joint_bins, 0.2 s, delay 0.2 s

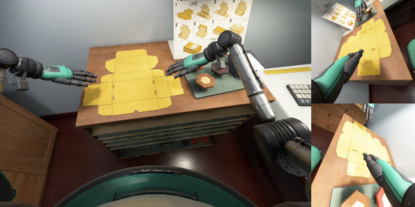R joints 36 21 -19 81 58 -88 -55, 525 -154 893, -2 -5 -100, 27 96 -6, 30, tips 55 104 74, 27 144 97, 4 153 102, -17 145 98, -39 121 88. L joints 11 40 7 97 68 -88 -53, 447 351 905, -2 5 -100, -56 83 5, 28, tips 56 -104 75, 26 -140 101, 4 -153 102, -18 -145 98, -39 -120 89. Torso joints 316. Base. Head 0 54. Camera 96 0 1358, 53 0 -84, 0 -100 0

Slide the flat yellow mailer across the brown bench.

127 126 124 121 123 135 125 79 128 128 128 128 128 128 128 128 128 128 128 128 127 129 127 128 126 121 122 121 134 126 74 128 128 128 128 128 128 128 128 128 128 128 128 128 128 128 128 128 128 128 128 128
